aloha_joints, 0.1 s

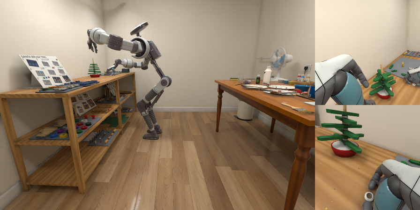R joints 70 56 -44 117 67 -58 32, 669 -151 819, -14 35 -93, 92 39 0, 19, tips 24 31 133, 25 86 135, 9 54 93. L joints 107 91 -56 126 110 -49 21, 585 302 1143, 6 -48 -87, -91 32 -25, 19, tips 22 -30 153, 23 -85 154, 9 -55 93. Torso joints 361. Base. Camera -574 2016 1020, 23 -94 -27, -97 -24 -2
[1.872, 1.583, -0.979, 2.199, 1.912, -0.853, 0.367, 0.16, 0.022, -0.030, 0.153, 0.023, -0.085, 0.154, 0.009, -0.055, 0.093, 1.221, 0.971, -0.775, 2.043, 1.164, -1.019, 0.561, 0.16, 0.024, 0.031, 0.133, 0.025, 0.086, 0.135, 0.009, 0.054, 0.093, 0.361, 0.000, 0.000, 0.000]

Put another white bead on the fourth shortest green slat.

[1.872, 1.583, -0.979, 2.199, 1.911, -0.854, 0.368, 0.16, 0.022, -0.030, 0.153, 0.022, -0.085, 0.154, 0.009, -0.055, 0.093, 1.220, 0.970, -0.775, 2.042, 1.165, -1.019, 0.560, 0.15, 0.024, 0.032, 0.133, 0.025, 0.084, 0.135, 0.009, 0.054, 0.094, 0.361, 0.000, 0.000, 0.000]
